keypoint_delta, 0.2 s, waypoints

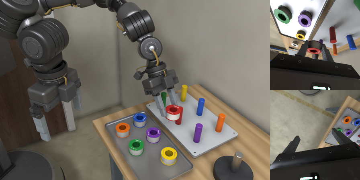R -178 407 452, 0 100 0, 44 0 90, 110. L 111 520 626, 32 86 -40, 78 0 63, 44. Camera 1366, 0 58 82, 100 0 0

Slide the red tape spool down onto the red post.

R500500500 L527489540497500497504501503
